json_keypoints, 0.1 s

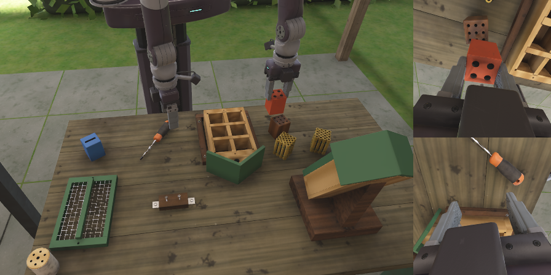R 394 -96 131, 1 1 -100, -100 -4 -1, 76. L 434 259 160, 0 1 -100, -13 -99 -1, 50. Base. Camera 1106 -220 763, -66 23 -71, 33 95 0
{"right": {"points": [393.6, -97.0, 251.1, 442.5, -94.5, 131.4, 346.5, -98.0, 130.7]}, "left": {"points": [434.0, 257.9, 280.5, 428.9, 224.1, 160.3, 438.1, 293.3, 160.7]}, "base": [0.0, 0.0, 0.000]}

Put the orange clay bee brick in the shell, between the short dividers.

{"right": {"points": [386.2, -153.2, 249.0, 435.9, -147.6, 129.3, 337.8, -157.2, 128.8]}, "left": {"points": [444.7, 203.0, 279.4, 439.1, 171.3, 159.5, 449.6, 234.2, 159.3]}}
